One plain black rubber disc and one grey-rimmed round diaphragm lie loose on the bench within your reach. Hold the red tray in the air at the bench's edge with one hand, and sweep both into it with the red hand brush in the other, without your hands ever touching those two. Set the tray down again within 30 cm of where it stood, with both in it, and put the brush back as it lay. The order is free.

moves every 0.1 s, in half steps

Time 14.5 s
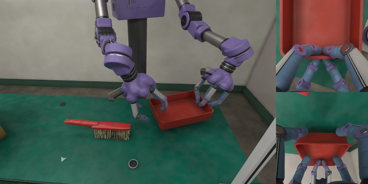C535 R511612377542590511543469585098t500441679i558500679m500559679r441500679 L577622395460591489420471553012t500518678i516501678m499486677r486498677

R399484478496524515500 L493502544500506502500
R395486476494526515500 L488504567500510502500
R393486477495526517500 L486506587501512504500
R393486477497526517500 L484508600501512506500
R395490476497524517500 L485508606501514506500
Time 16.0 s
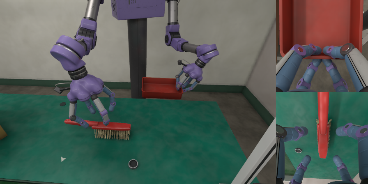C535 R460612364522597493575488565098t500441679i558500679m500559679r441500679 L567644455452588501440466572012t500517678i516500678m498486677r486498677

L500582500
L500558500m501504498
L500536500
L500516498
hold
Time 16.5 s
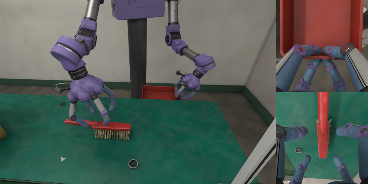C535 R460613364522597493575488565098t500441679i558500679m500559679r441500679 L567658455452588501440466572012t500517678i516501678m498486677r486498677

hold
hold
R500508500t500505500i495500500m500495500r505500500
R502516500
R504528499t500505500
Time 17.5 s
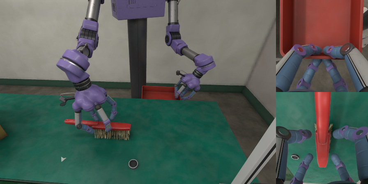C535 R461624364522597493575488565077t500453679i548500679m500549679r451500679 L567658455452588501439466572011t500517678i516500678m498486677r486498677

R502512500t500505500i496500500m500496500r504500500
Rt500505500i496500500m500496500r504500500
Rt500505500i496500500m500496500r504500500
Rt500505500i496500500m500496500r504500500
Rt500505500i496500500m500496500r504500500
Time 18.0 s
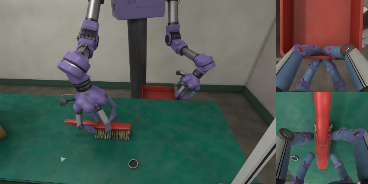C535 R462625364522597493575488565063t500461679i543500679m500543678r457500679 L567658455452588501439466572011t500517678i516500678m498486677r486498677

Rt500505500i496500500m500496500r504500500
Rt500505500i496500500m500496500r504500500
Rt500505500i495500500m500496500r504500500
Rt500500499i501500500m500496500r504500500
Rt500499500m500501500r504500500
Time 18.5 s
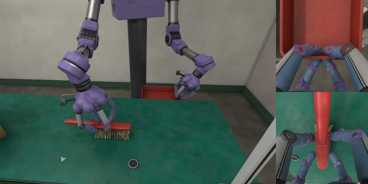C535 R461625364522597493575488565056t500464679i541500679m500540679r463500679 L567658455452588501439466572011t500517678i516500678m498486677r486498677

Rm500501500r504500501
Rt500501499i498500499m500498499r501500499
R500498500t500507498i489500497m500490497r508500497
R500490500t500512495i482500494m500482494r515500493 L499500496499500496500
R498478502500502500500t500515494i478499491m500478491r520500491 L496500488499502492500
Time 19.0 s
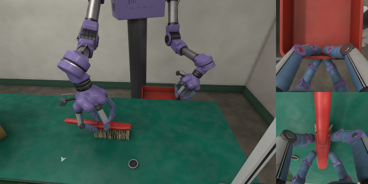C535 R462624364522597493575488565051t500466678i538501678m500537678r465499678 L567658455454589501439468572011t500517678i516500678m498486677r486498677

R489466510500510500500t500513494i480499492 L490500473498502490500i493498496
R481462521500520502500m499481492 L485500458499502492500t500498499
R467474536498534502500r517502492 L482498448
R459488545498544502500 L484498448
R454498552500548502500i481498492 L487498459i493499496
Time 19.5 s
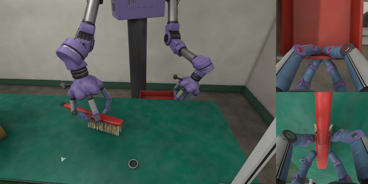C535 R453617372517598486591491541050t500467678i538501678m501537678r466499678 L563658443458591501438471573012t500517678i516500678m498486677r486498677

R453500550500548502500 L492500475
R453500550499550504500 L496500488
R453500550499550504500
R456500552498550502500
R453500550498550502500
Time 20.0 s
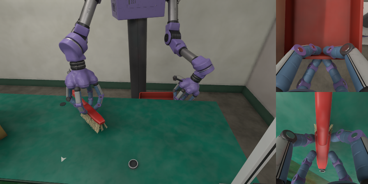C535 R441618385505597478600494496050t500467678i538501678m501537678r466499678 L562658441458591501438471573012t500517678i516500678m498486677r486498677

R453500550501548504500 Lr503500499
R453500550501548504500
R453500550499550504500
R453500550498550502500i481497492m498481492r517503492
R455500548498550502500
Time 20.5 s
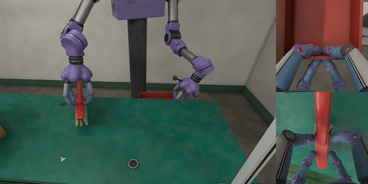C535 R427618398491597477588497452050t500467678i538501678m501537678r466499678 L562658441458591501438471573012t500517678i516500678m498486677r486498677

R453500548501550504500
R453500548501550504500
R453500548499550504500
R453500550499550504500
R453500548499550504500
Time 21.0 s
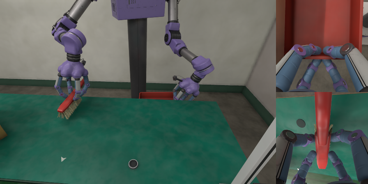C535 R414618412478596483557498418050t500467678i538501678m501537678r466499678 L562658441458591501438471573012t500517678i516500678m498486677r486498678

R453500548499550504500
R453500548499550504500
R453498548498548502500i481496492m497481492r517504493
R453498548500548502500 Lr504500498
R455500548501550504500
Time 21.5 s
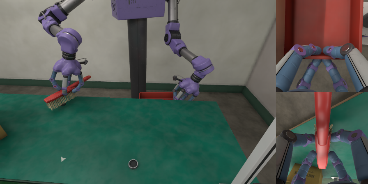C535 R401618425469595493515498401050t500467678i538501678m501537678r466499678 L562658441458591501438471573012t500517678i516500678m498486677r486498677

R458500543499546504500
R465498534498534502500
R477498522500522500500
R489498510502512500500
hold
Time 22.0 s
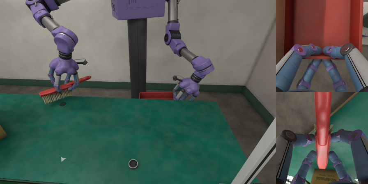C535 R395618431467594500491497400050t500467678i538501678m501537678r466499678 L562658441458591501438471573012t500517678i516500678m498486677r486498677

hold
hold
R500510502502500502500
R502520502507500503500
R508526499509498505500
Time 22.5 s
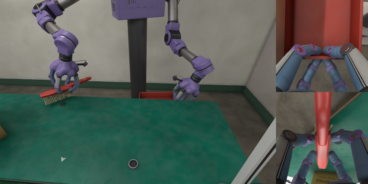C535 R395621432466594504491501400050t500467678i538501678m501537678r466500678 L562658441458591501438471573012t500517678i516500678m498486677r486498677

R513526492509498505500i481495491m496481491
R518524485509498505500
R527516469507498505500
R537508456505500505500
R544504446
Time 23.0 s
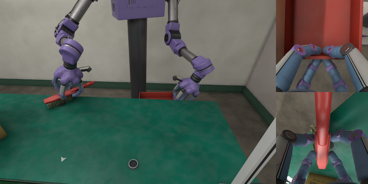C535 R402626425463592510492507401050t500467678i538500678m500536678r466499678 L562658441458591501438471573012t500517678i516500678m498486677r486498677

R545500442
R547500442
R547500442498498500500
R547500442
R545500442500498502500
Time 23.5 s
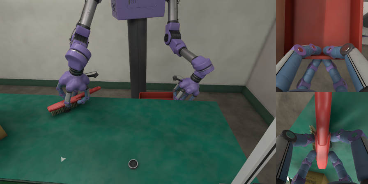C535 R414626409462592510492508401050t500467678i538500678m500536678r466499678 L562658441458591501438471573012t500517678i516500678m498486677r486498677

R545498442
R545498442i481494492m495482492r517505492
R545500442498498500500
R546500444
R546498444498500500500
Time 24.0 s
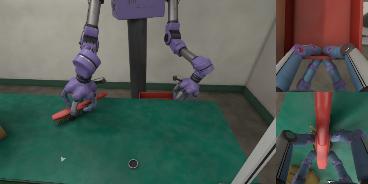C535 R426626394461591511493509401050t500467678i538500678m500536678r466499678 L562658441458591501438471573012t500517678i516500678m498486677r486498677

R545498442498502500500
R545500442498502498500
R543500442498504498500
R543500442
R545498440496502499500
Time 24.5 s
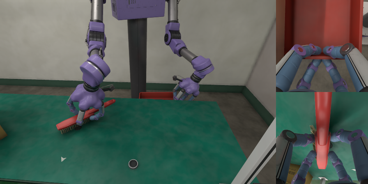C535 R439626379462591513490510401050t500467678i538500678m500536678r466499678 L562658441458591501438471573012t500517678i516500678m498486677r486498677

R543498442496498499500
R543500442498494500500
R543500442498486500500t500513494i481494492r516506493
R545500442498478498500
R542500447498472498500
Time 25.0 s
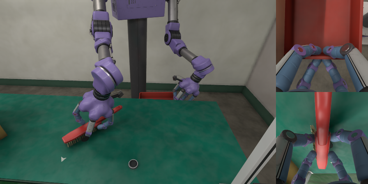C535 R450626364460591508501510400050t500467678i538500678m500536678r466499678 L562658441458591501438471573012t500517678i516500678m498486677r486498677

R543500453498466498500
R542500459498462498500
R541500465498462498500
R542500469498462498500
R544502471498462498500
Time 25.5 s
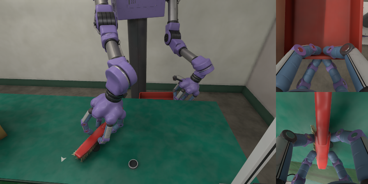C535 R462626354460592494534509407050t500467678i538500678m500536678r466499678 L562658441458591501438471573012t500517678i516500678m498486677r486498677

R548502474498462498500
R553500477498462498500
R558500481498464498500
R562500482500464500500
R565500486500462500500
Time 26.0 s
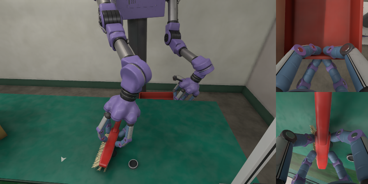C535 R477626348465592481564509424050t500467678i538500678m500536678r466499678 L562658441458591501438471573012t500517678i516500678m498486677r486498677

R565500490500462498500
R556502497500464498500
R553500500500464498500
R547502505500462500500i481493492r517507493
R543500505498462500500
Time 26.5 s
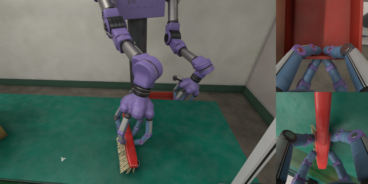C535 R492626348473592470586509451050t500467678i538500678m500536678r466499678 L562658441458591501438471573012t500517678i516500678m498486677r486498677

R540500508500464498500
R534502509500464498500
R532502511500462498500
R530502513500462500500
R529500514500464500500
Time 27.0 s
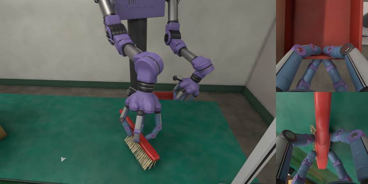C535 R501626351485592463598509483050t500467678i538500678m500537678r466500678 L562658441458591501438471573012t500517678i516500678m498486677r486498677

R527500514500464500500
R525500518500464498500
R524500521500462498500
R524500523502462500500
R524500524502464500500
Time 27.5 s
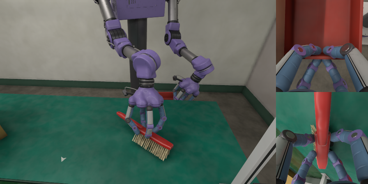C535 R508626356499592460598508517050t500467678i538500678m500537678r466500678 L562658441458591501438471573012t500517678i516500678m498486677r486498677

R523502529500464500500
R522502533500462500500
R520500537502462500500
R519500540502464498500
R517502544502464498500
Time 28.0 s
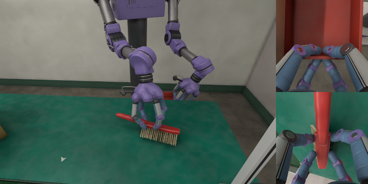C535 R514626366513592462587508549050t500467678i538500678m500537678r466500678 L562658441458591501438471573012t500517678i516500678m498486677r486498677

R515502544500464500500i482492492m494482492r517506492
R512500537500470500500
R506500527502480500500
R502500514502490500500
hold
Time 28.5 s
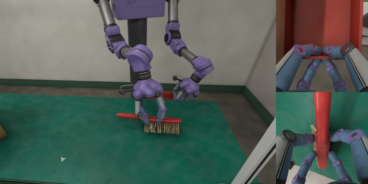C535 R516626373520592465575509566050t500467678i538500678m500537678r466500678 L562658441458591501438471573012t500517678i516500678m498486677r486498677

hold
hold
R502502512502498500500
R502502524504494499500
R503500544502488500500
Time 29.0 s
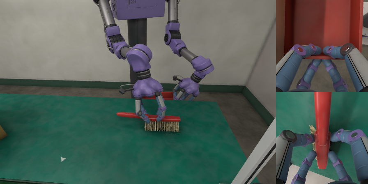C535 R516626377521592467573508568050t500467678i538500678m500536678r466500678 L562658441458591501438471573012t500517678i516500678m498486677r486498677

R503500558502482500500
R503500568504480499500
R499500569504478501500
R495500570506476501500
R493500570506474501500
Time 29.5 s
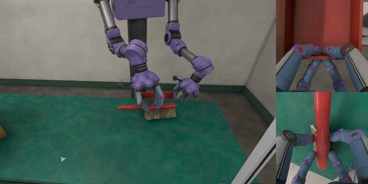C535 R516625395527593474558506581050t500467678i538500678m500537678r466500678 L562658441458591501438471573012t500517678i516500678m498486677r486498677

R491500568506474501500
R488500567508476501500
R487500559506478501500
R486502549506482501500
R487502545506486501500
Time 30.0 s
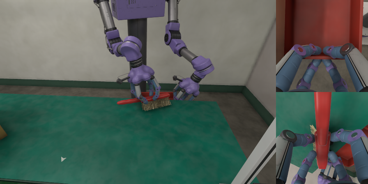C535 R513625411530594483541503591050t500467678i538500678m500537678r466500678 L562658441458591501438471573012t500517678i516500678m498486677r486498677

R485500543504488501500i482493492m493482492
R485500543502490502500
R484502541502492502500
R486502539506494501500
R486496537509494503500 Lt500499499
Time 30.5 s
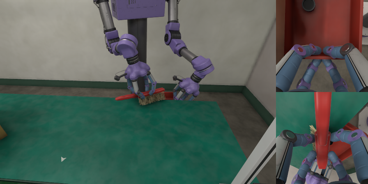C535 R508625423530594488534501594050t500467678i538500678m500537678r466500678 L562658441458591501438471573012t500517678i516500678m498486677r486498677

R491482522509496505500
R499466504509498503500
R505464491506500501500
R502472489 Lt500498500
R503484493
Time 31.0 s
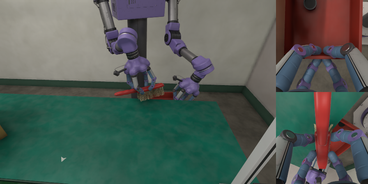C535 R508619423529595492533498594050t500467678i538500678m500537678r466500678 L562658441458591501438471573012t500518678i516501678m498486677r486498677

R502494498
hold
hold
R492498491500502500500 L508500509
R482498479500506500500 L515500520
R469498460502510500500 L524500535502500500500
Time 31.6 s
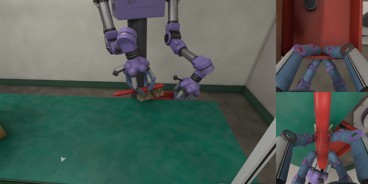C535 R506618421528596492535497594050t500467678i538500678m500537678r466500678 L564658443458591501438471573012t500518678i516501678m498486677r486498677

R455498444504514499500 L532498546504500499500
R442498428504518501500 L534484547t500498499i494498497r504502498
R434498419504520501500 L529466540504500501500
R431498414504520499500 L516438524
R429498414504522499500 L505416507
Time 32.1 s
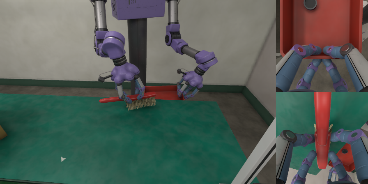C535 R492619402527596492549493587050t500467678i538500678m500537678r466500678 L571651453459591502438470572012t500518678i516500678m498486677r486498677

R429496414504522501500 L500406500
R432496416504522501500 L499406496
R432498416504522501500 L501412480500498502500
R430498416502522502500 L504424461500492502500
R432498416502520502500 L504452435503486504500
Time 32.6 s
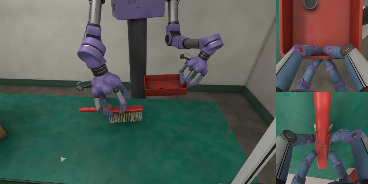C535 R473618379524597492566489575050t500467678i538500678m500537678r466500678 L571627449459591501436471571012t500518678i516500678m498486677r486498677

R437500421502518502500 L505482416503480504500
R454504439502516502500 L507500406501478504500m502503499r505501498
R467510461500510502500 L509504405498478502500
R484518478498506500500 L509504405496476503500
R492524489 L507506406496476501500t501497498
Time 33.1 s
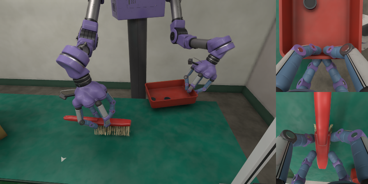C535 R462621364523597492574488566050t500467678i538500678m500537678r466500678 L573626425457590494424467557012t500518678i516500678m498486677r486498678

R498522498m492482492r517507493 L507506406496476501500
R500520502 L507506404496476501500i493499496m501503498
L509506405496476501500r504501497
R502502500 L508506412496478501500t501498499
L503508433496484501500
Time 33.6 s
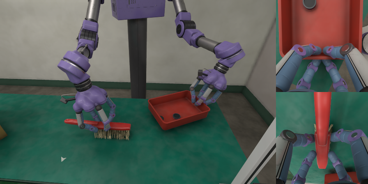C535 R462625364523597491574488566050t500467678i538500678m500537678r466500678 L576628400458590485415467540011t500517678i516500678m498486677r486498677

L499512454498488500500
L495516470
L493518481496496499500
L492520491
L491518495
